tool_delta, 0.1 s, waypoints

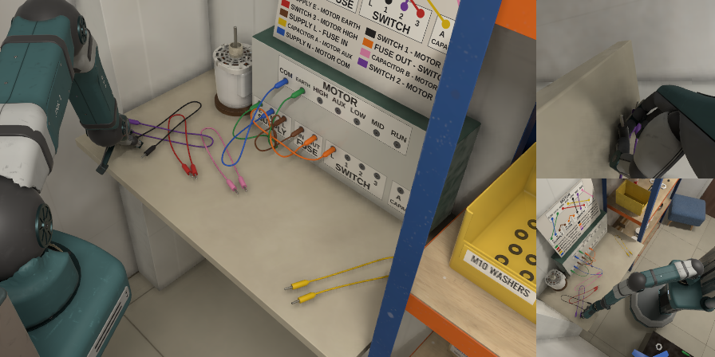R -312 917 1081, 46 78 44, -68 -1 73, 1, tips 17 34 106, 19 57 107, 7 43 68. Base. Camera 1717, 1 70 72, 100 -1 0

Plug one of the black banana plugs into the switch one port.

R504497503506514507499t501504498i500496498m500500498 B500500500
